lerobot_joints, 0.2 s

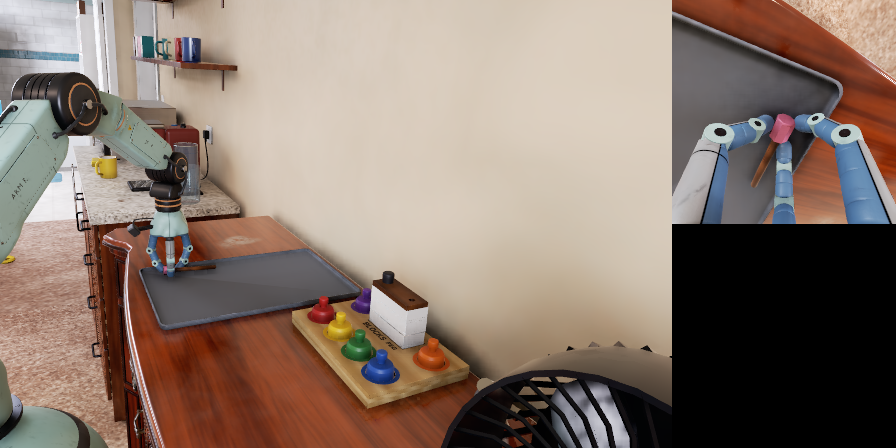R joints 74 45 77 6 57 -34, 162 -579 979, 0 0 -100, 73 -69 0, 26, tips 0 -21 147, 18 11 147, -18 11 147. Torso joints 308. Base. Camera -712 266 1480, 43 -85 -30, -88 -47 6
{"j1.pos": 73.9, "j2.pos": 44.6, "j3.pos": 77.2, "j4.pos": 6.2, "j5.pos": 57.1, "j6.pos": -33.9, "grip.pos": 18, "thumb_x.pos": 0.0, "thumb_y.pos": -20.8, "thumb_z.pos": 146.9, "index_x.pos": 18.1, "index_y.pos": 10.8, "index_z.pos": 147.2, "middle_x.pos": -18.4, "middle_y.pos": 10.8, "middle_z.pos": 146.7, "t1.pos": 308.2, "forward.pos": 0.0, "left.pos": 0.0, "turn_left.pos": 0.0}

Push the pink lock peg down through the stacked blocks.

{"j1.pos": 73.9, "j2.pos": 44.7, "j3.pos": 77.1, "j4.pos": 6.1, "j5.pos": 57.2, "j6.pos": -33.9, "grip.pos": 11, "thumb_x.pos": 0.0, "thumb_y.pos": -18.8, "thumb_z.pos": 144.9, "index_x.pos": 14.1, "index_y.pos": 7.8, "index_z.pos": 144.2, "middle_x.pos": -16.4, "middle_y.pos": 8.8, "middle_z.pos": 144.7, "t1.pos": 308.1, "forward.pos": 0.1, "left.pos": 0.0, "turn_left.pos": 0.0}
